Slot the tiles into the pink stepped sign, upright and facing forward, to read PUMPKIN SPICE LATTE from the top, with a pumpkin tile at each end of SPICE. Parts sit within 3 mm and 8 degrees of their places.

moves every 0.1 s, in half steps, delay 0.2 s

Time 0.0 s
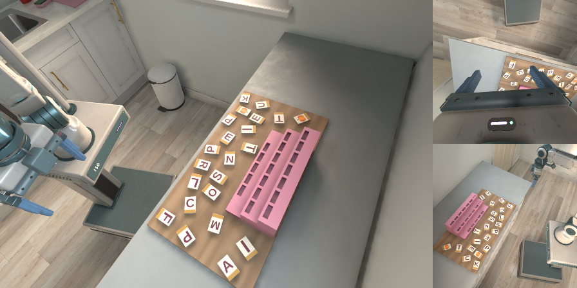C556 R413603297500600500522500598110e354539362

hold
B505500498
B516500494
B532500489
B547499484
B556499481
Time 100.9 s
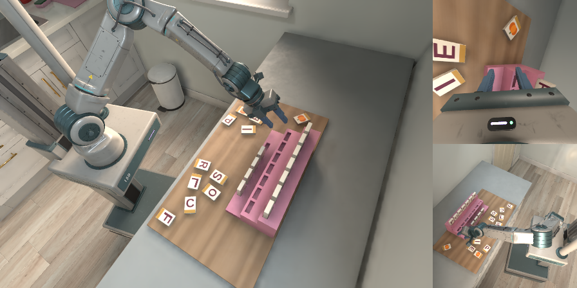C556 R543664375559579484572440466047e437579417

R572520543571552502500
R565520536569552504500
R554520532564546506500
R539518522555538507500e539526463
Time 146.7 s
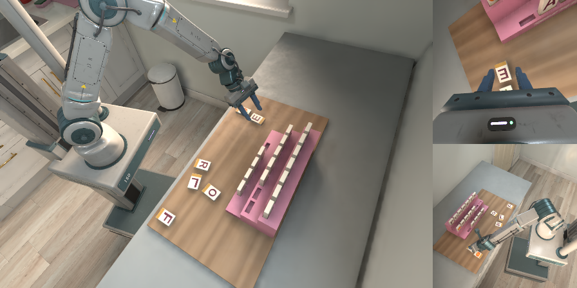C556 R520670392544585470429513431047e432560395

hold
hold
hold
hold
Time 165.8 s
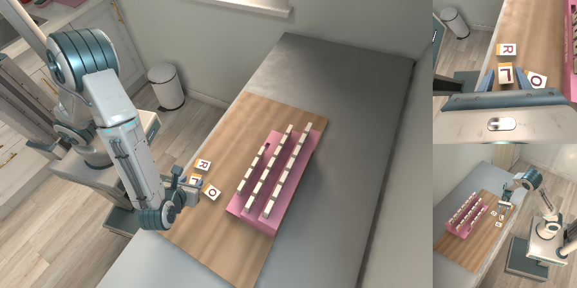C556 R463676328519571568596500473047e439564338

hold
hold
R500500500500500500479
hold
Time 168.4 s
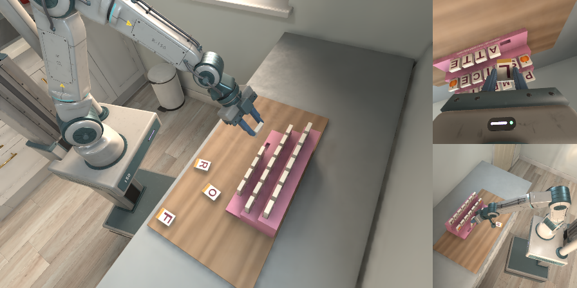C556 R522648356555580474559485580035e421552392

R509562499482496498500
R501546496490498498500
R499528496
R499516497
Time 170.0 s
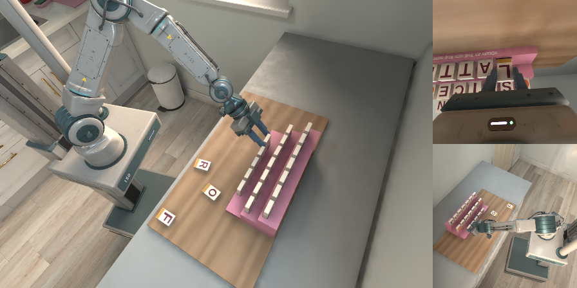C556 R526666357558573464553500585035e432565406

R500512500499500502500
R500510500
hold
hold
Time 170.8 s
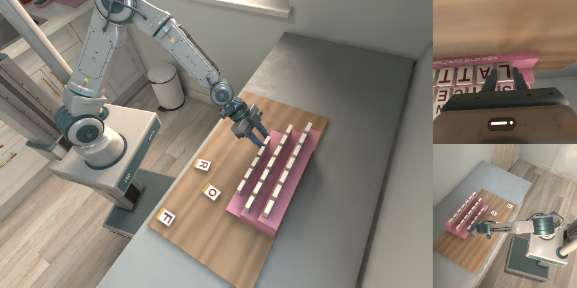C556 R527669358558573464552500585043e433567406

hold
R497496503
R492490505
R488484509
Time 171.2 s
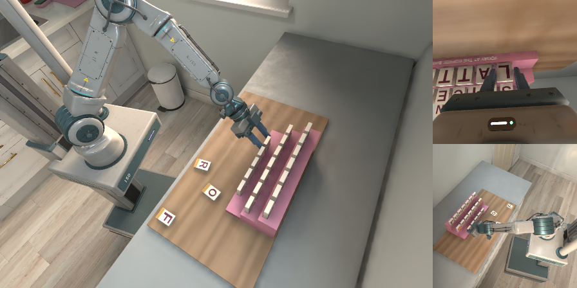C556 R526669357558573464552501585040e433567407

R484478509
R473466516
R458454523
R447444528
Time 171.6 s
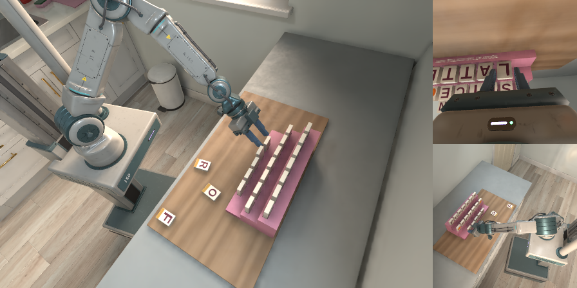C556 R524666359558573464553501585040e428564408

R444440531
R443440533
R445442533500500500540
R449448530500500500540
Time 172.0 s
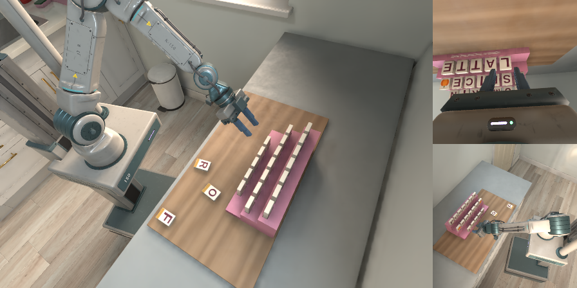C556 R513654365558573464552500585040e411556411

R456454527500500500540
R465466521498500499531
R477476515
R489490507
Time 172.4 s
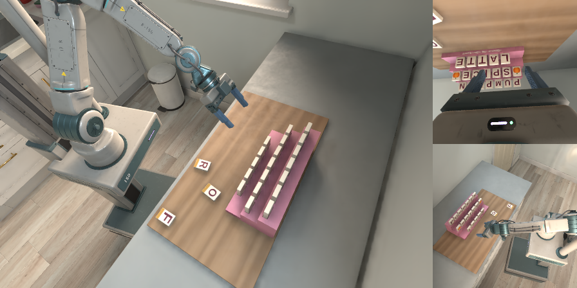C556 R503644371558573465552500585103e397552412

hold
hold
R500500500
hold
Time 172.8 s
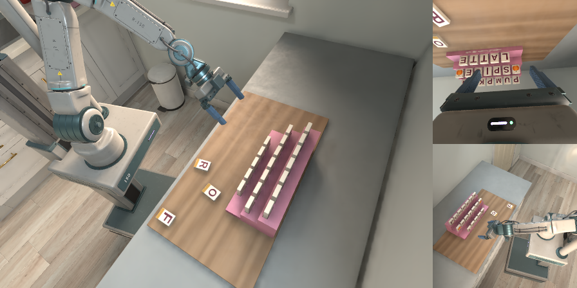C556 R501642373558573464552500585110e395552413

hold
hold
hold
hold
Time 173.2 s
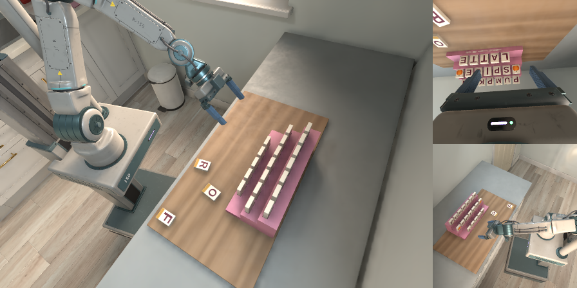C556 R501642373558573464552501585110e394552413

hold
hold
hold
hold
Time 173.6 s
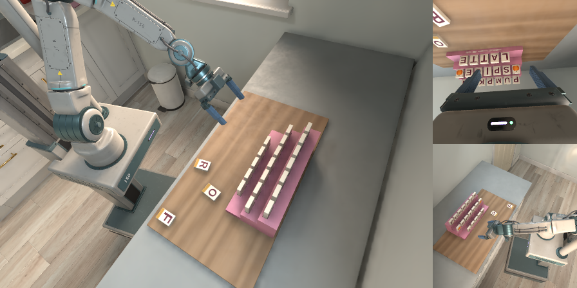C556 R501642373558573464552501585110e395552413

done
